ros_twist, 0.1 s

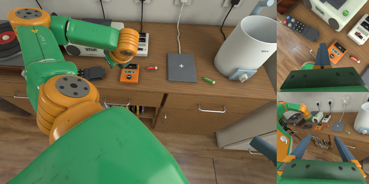R 305 -61 291, 19 88 -43, 89 -34 -32, 80. L 259 401 104, 2 54 -84, 100 3 4, 0. Camera 95 51 543, 32 37 -87, 76 -65 0

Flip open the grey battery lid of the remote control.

right_twist: {linear: {x: 0.000, y: 0.000, z: 0.000}, angular: {x: 0.00, y: 0.00, z: 0.00}}
right_gripper: {position: 0.080}
left_twist: {linear: {x: -0.079, y: -0.008, z: -0.084}, angular: {x: 0.14, y: 0.07, z: 0.28}}
left_gripper: {position: 0.000}
